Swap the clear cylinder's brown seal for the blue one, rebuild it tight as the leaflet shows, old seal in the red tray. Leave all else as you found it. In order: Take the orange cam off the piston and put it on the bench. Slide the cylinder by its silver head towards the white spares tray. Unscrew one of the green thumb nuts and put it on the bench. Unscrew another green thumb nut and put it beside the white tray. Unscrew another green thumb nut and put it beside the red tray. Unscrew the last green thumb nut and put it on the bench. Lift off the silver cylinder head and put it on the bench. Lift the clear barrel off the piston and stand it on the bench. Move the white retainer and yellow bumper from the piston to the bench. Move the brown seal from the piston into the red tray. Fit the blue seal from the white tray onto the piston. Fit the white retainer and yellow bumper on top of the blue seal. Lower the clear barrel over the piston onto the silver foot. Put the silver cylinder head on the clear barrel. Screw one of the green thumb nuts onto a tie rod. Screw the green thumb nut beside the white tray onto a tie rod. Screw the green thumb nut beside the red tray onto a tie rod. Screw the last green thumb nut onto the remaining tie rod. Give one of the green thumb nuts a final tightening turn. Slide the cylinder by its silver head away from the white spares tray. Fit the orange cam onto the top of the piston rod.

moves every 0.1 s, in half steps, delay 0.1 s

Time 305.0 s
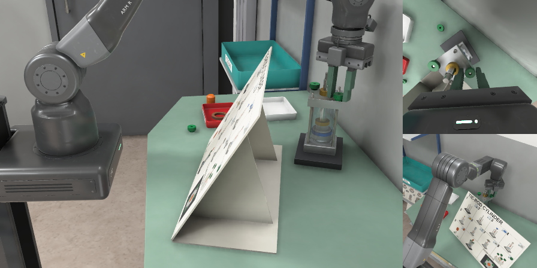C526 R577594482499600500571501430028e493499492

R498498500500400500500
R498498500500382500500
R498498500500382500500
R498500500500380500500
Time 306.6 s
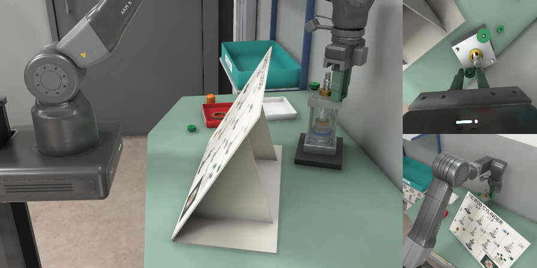C526 R578594482500600500571500570022e493499492

R496498500500620500500
R498498500500620500500
R498498500500616500500
R498498500500582500500
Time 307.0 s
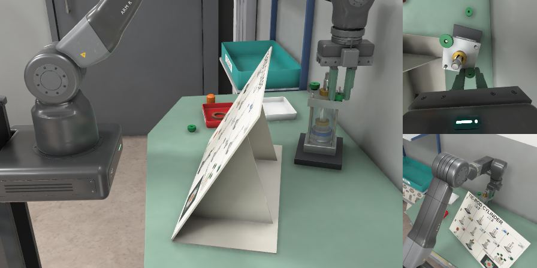C526 R578594482500600500599500490023e493499492

R498498500500542500500
R498498500500518500500
hold
hold
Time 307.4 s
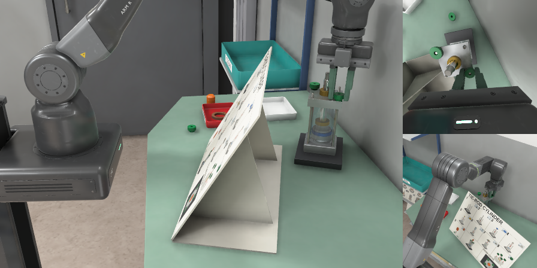C526 R578594482499600500592501461022e493499492

R498498500500542500500
R498498500500578500500
R498498500500558500500
hold
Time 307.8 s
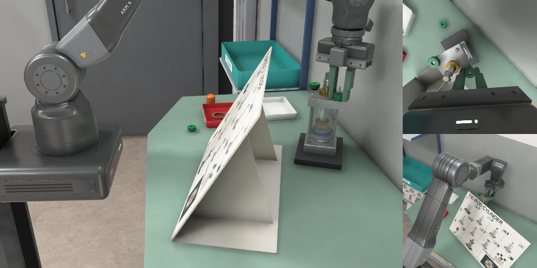C526 R578594482499600500574501433022e493499492

hold
hold
R498498500500504500510
R498498500500504500506
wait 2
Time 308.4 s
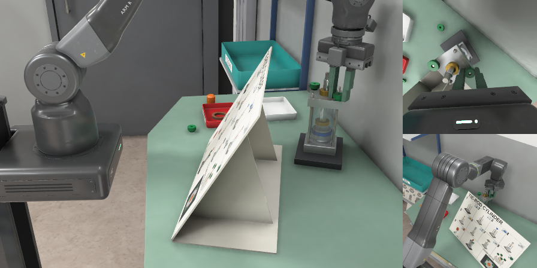C526 R578594482499600500572501430022e493499492

hold
hold
R498488500
R498470500
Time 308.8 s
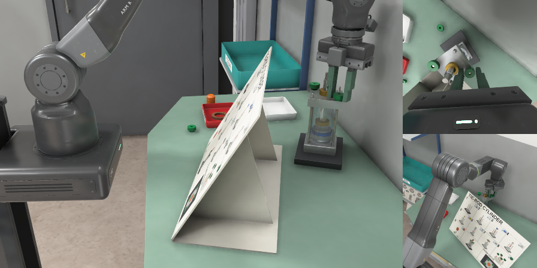C526 R578594482499600500571501429028e493499492

R491446495500496498508
R482426486500492498500
R460412483500478500500
R435402488500456500500
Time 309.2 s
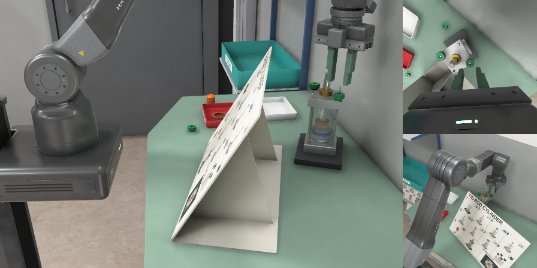C526 R575581480500600500574500433028e488495491

R407408503500438500500
R387426519500426500500
R377454534500418502500
R374476546500416502500
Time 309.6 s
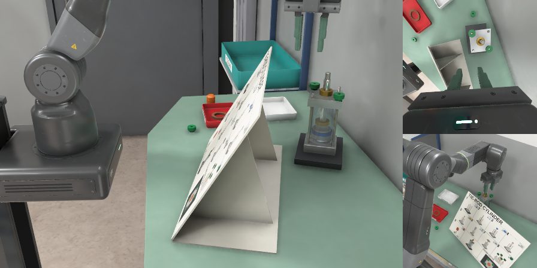C526 R554564482501600500597500475036e468481490

R375498552500416502500
R376516558500416502500
R380532562500416502500
R384544563500416500500
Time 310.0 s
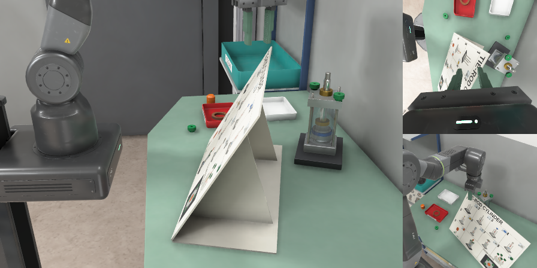C526 R528565494500600500593500538036e445472492

R392558564500416500500
R402570565500416502500
R412582564500416502500
R422592563502416502500
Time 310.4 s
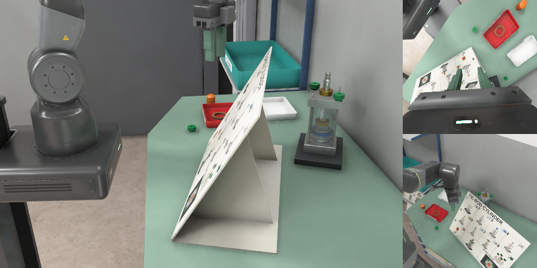C526 R505578508500600499552501585036e430469492

R436602561502418500500
R451612557502420500500
R468618553502430500500
R483620546500446500500
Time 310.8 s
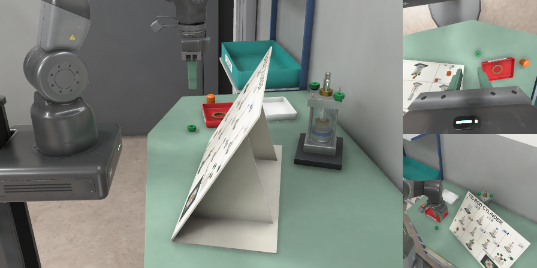C526 R493601520500600499494501600036e435471499

R494602536500466500500
R501572522502486500500
R503542510502496500500
hold
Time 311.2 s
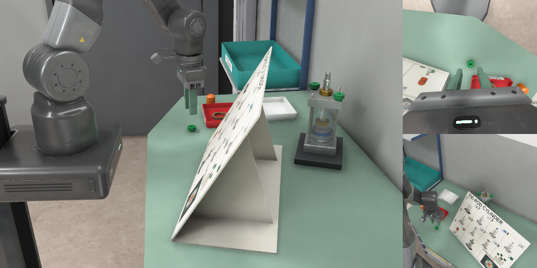C526 R492620527500600499472501596036e451478515

hold
hold
R500500498
hold
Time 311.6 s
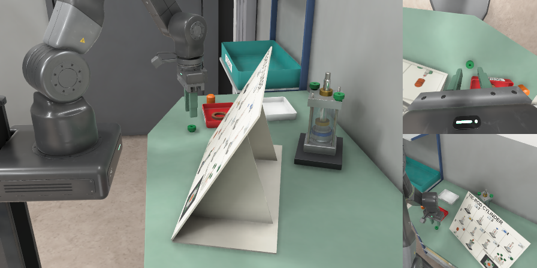C526 R492621527500600500472500596036e453479517

R502500498
R502500498
hold
R498500498
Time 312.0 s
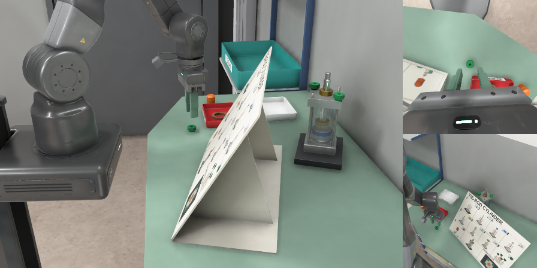C526 R492621527500600500472500596036e453479517

hold
R498502498
R498510498
R498522498
R498540500
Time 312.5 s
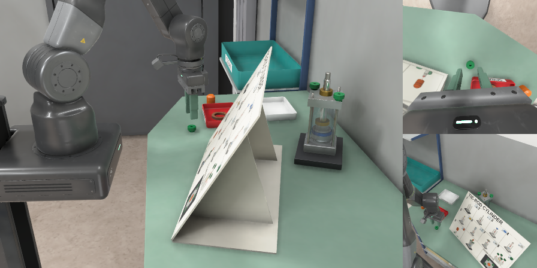C526 R492623527500600500472500596036e454480517

R498552500
R498546500
R498530498
R498514498
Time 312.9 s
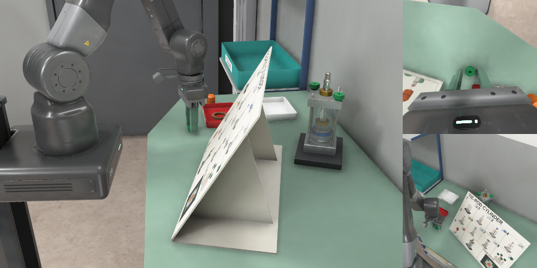C526 R492633527500600499472500596036e462486524

hold
hold
R498498498500500500464
hold
hold
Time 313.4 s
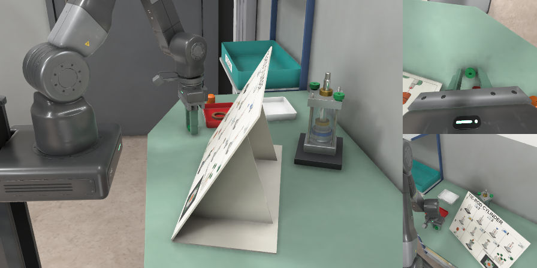C526 R492634527500600499472501596036e464487525

hold
hold
hold
hold
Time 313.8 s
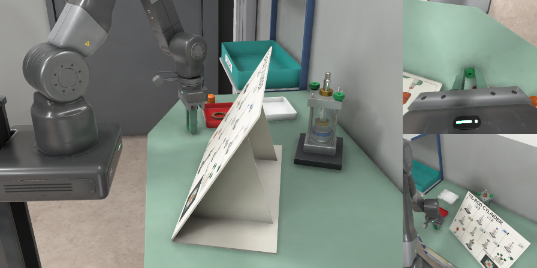C526 R492634527500600499472501596022e464487525

hold
hold
hold
R498498500
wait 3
R498488498
R500472500
R504446504500494500500
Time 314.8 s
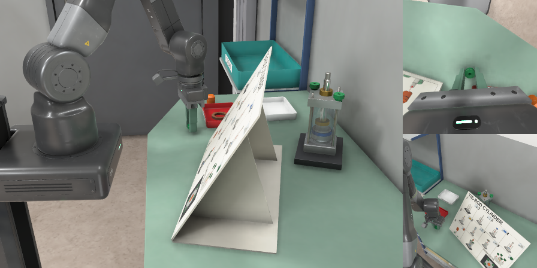C526 R491632527500600499472501596022e463486525

R511422511500484500500
R523398513500460500500
R533382512500436500500
R546376505500420500500
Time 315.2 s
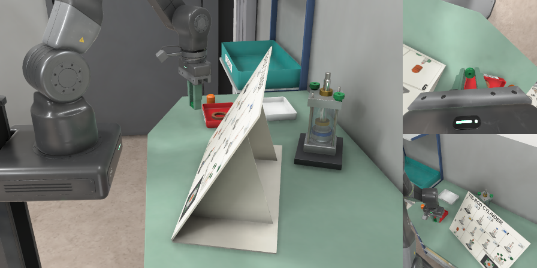C526 R495614530500600500452500588022e451478515

R557378499500412500500
R572386490500408502500
R583396479500406500500
R594412469500406500500
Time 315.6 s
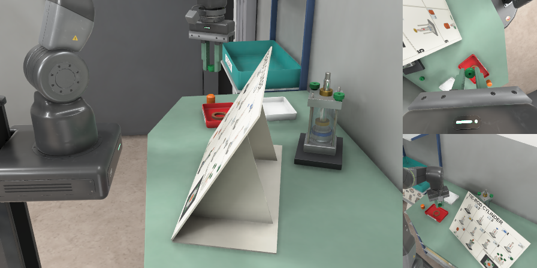C526 R509588529500600500408500540022e441472503

R603424460498406500500
R611440449498406500500
R614456441500406498500
R613474433500406498500
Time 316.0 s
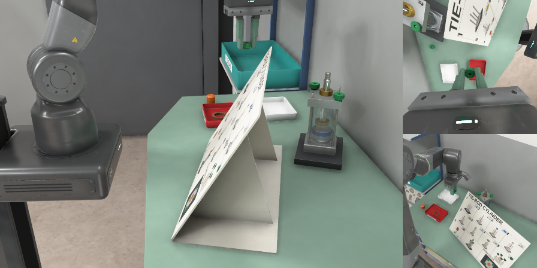C526 R531572520499600500404500471022e448474501

R612490424500406498500
R606508418500406500500
R595524412498410498500
R573544412498426498500
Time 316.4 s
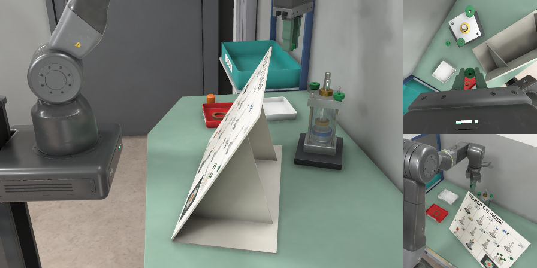C526 R555572503499600500446500416022e466481499

R548558415500448498500
R522554436500472498500
R502538462500488498500
R494518483
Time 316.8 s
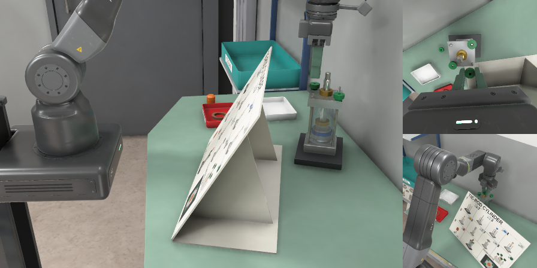C526 R564583487500600500476500403022e479488494

hold
hold
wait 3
R498498502
hold
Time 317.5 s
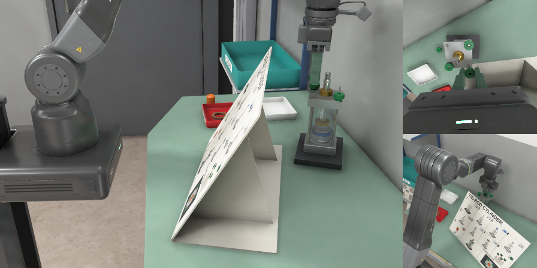C526 R564584486500600500477500403022e479488493

R498498502
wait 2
R498506500
R498516500
R498526500
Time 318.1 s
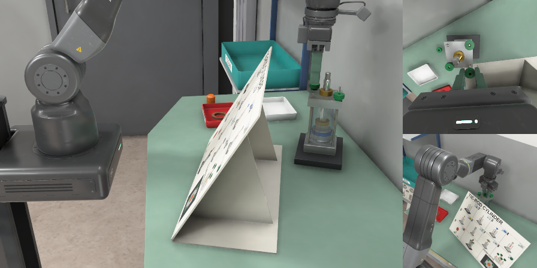C526 R564585487500600500477500403022e479488493

R498530500
R498524500
R498516500
R498512500
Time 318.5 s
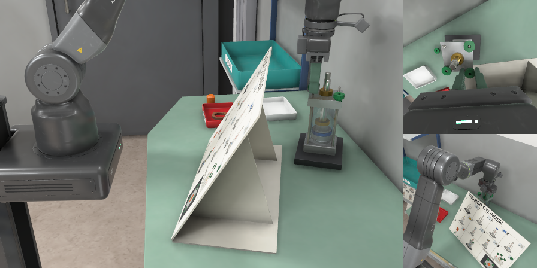C526 R564591487500600500477500403022e481490494

R498512500
hold
hold
hold
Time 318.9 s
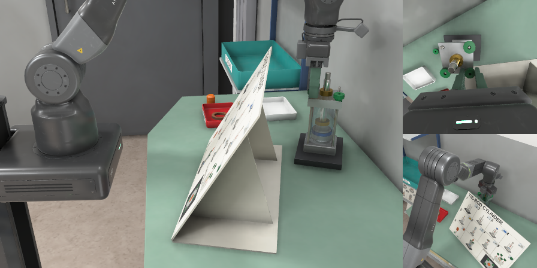C526 R564593487500600500477500403022e482491494

R496500500500550500500
R496500500500600500500
R496500500500618500500
R496500500500618500500
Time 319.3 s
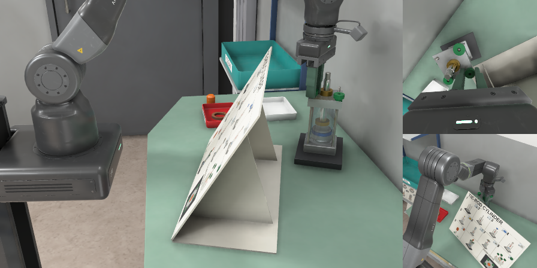C526 R564593486500600500435500424022e482490494

R496500502500618500500
R496500502500620502500
R496500502500620502500
R496500502500620500500
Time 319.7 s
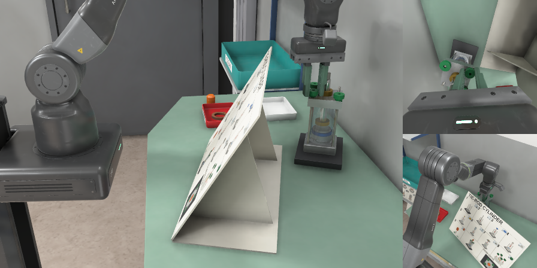C526 R564593486500600500400500503022e482490494

R498500502500620500500
R498500502500618500500
R498500502502618500500
R498500502502620500500
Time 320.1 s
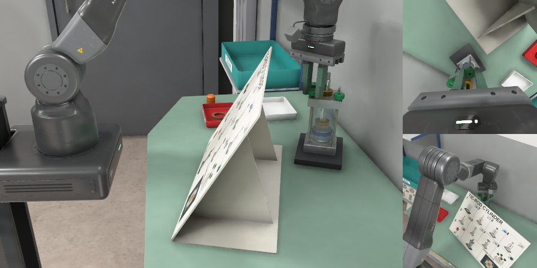C526 R564593486500600500440500580022e482490494

R498500500500620500500
R498500500500620500500
R498500500502620500500
R498500500502620500500
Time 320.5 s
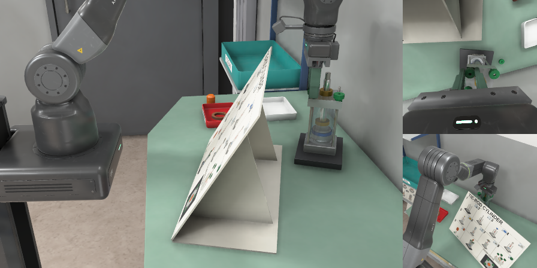C526 R564593487500600500525500597022e482490494

R498500500500620500500
R498500500500620500500
R498500500500618500500
R498498500500618500500
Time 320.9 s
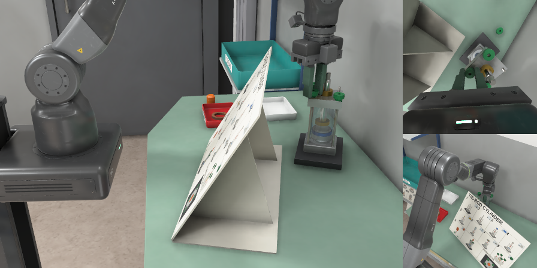C526 R564593487500600500591500541022e482491494

R498498500500620500500
R496498500500620500500
R496498500500620500500
R496498500500616500510
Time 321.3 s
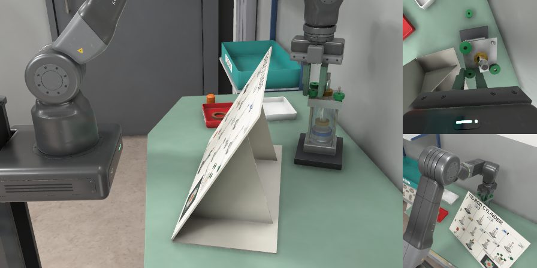C526 R564593487500600500589500454022e482490494

R496498500500594500506
R496498500500558500500
R496498500500486500500
R498498500500418500500
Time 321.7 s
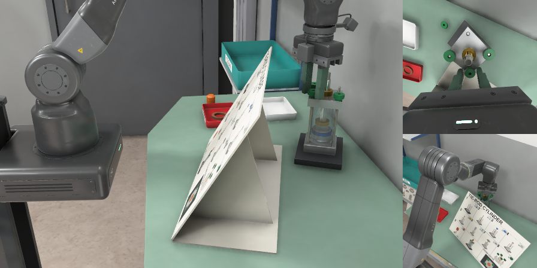C526 R563593487500600500552500414028e482490494

R500498500500386500500
R498498500500380500500
R498498500500380500500
R498498500500380500500
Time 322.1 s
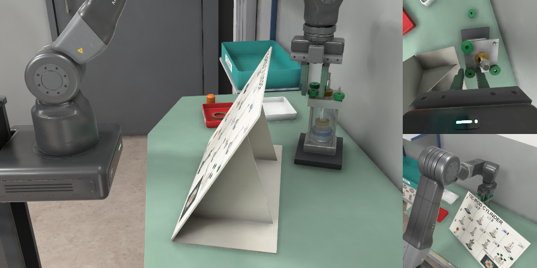C526 R563593487500600500598500480028e482490494

R498500500500380500500
R498500500500380500500
R498498500500382500500
R498498500500382500500
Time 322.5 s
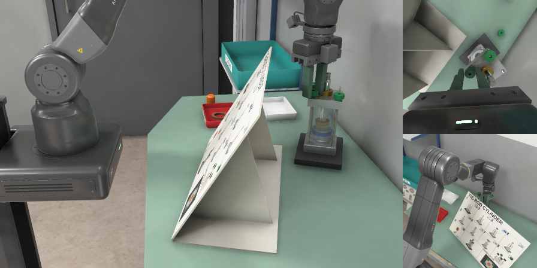C526 R564593487500600500576500565028e482490494

R498498500500380500500
R498498500500380500500
R498498500500380500500
R498498500500380500500
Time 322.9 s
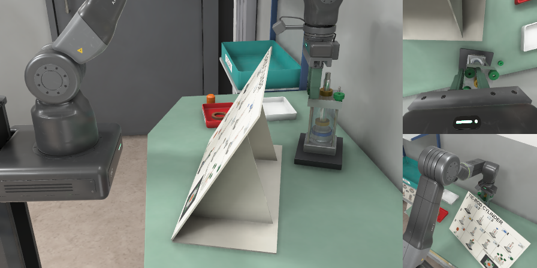C526 R564593487500600500497500600028e482490494

R498498500500382500500
R498500500500382500500
R498500500500380500500
R498498500500380500500
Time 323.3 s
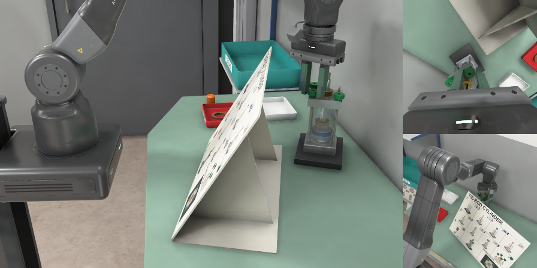C526 R564593487500600500420500560028e482490494

R498498500500380500500
R498498500500380500500
R498498500500382500500
R498498500500382500500
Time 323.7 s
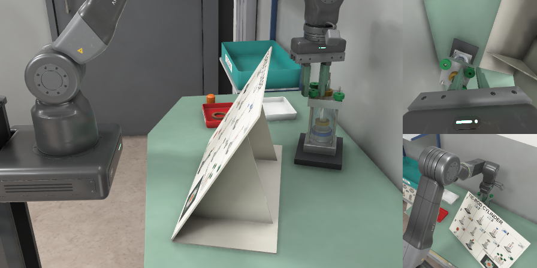C526 R564593486499600500403499475028e482491494

R498498500500380498500
R498500500500384498472
R496500500500406500500
R498498502500442500500
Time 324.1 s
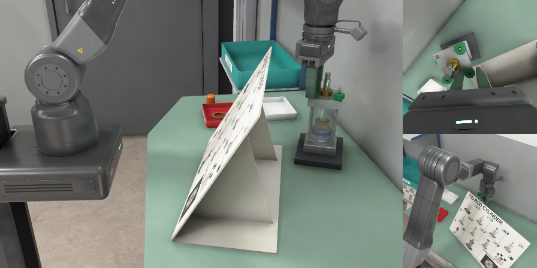C526 R564593487500600500456500410028e482490494

R498498500500514500500
R498498500500582500500
R498498500500614500500
R498498500500620500500
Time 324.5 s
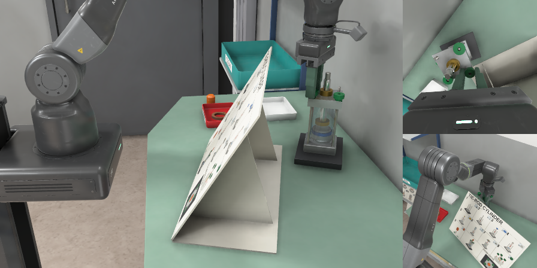C526 R564593487500600500435500424022e482491494

R498498500500620500500
R498498500500620500500
R498498500500618500500
R496498500500618500500
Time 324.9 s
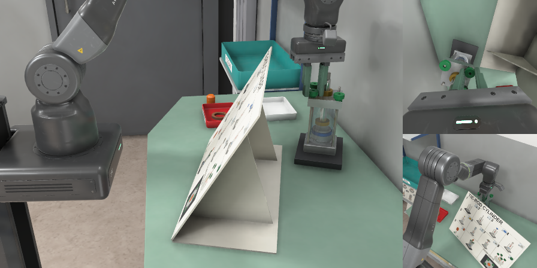C526 R564593487500600500400500503022e482491494

R496498500500620500500
R496498500500620500500
R496498500500620500500
R496498500500620500500
